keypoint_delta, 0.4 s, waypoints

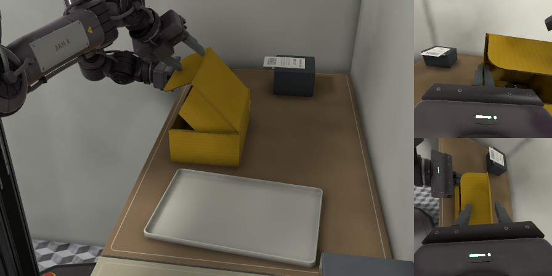R -44 393 1012, 57 66 49, 80 -59 -13, 54. L -6 478 1108, 99 5 -14, -14 -3 -99, 2. Base. Camera 593, 0 51 86, 100 1 0

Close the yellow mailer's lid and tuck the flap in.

R499505499497502501504497500 L501499499497499482502501522 B500501500
